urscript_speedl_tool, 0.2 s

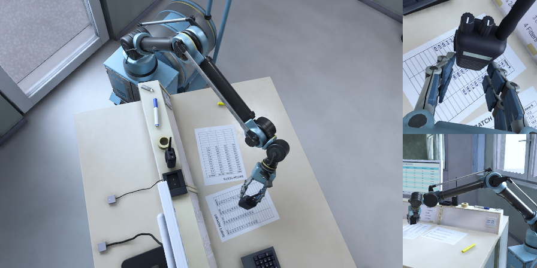R 355 1163 226, -27 78 -56, -91 -1 42, 55. Camera 1983, 11 91 40, 99 -12 0

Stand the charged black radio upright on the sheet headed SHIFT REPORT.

speedl(in_tool([-0.084, -0.024, 0.102, 0.05, 0.03, -0.05]), a=5)
rq_move(160)
